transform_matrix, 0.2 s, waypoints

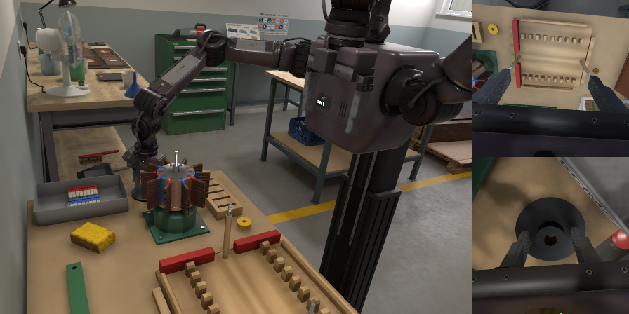R 572 -276 21, 0 0 -100, 72 -69 0, 58. L 374 238 424, 0 0 -100, 0 100 0, 110. Base. Camera 812 688 609, -45 -79 -43, -89 46 9
right matrix: 0.691 0.723 -0.003 0.572 0.723 -0.691 0.001 -0.276 -0.002 -0.003 -1.000 0.021; gripper: 0.058
left matrix: -1.000 0.000 -0.002 0.374 0.000 1.000 0.000 0.238 0.002 0.000 -1.000 0.424; gripper: 0.110
base: 0.000 0.000 0.000

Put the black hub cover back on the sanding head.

right matrix: 0.691 0.723 -0.004 0.573 0.723 -0.691 0.001 -0.275 -0.003 -0.004 -1.000 0.020; gripper: 0.018
left matrix: -1.000 0.000 -0.002 0.375 0.000 1.000 0.000 0.238 0.002 0.000 -1.000 0.424
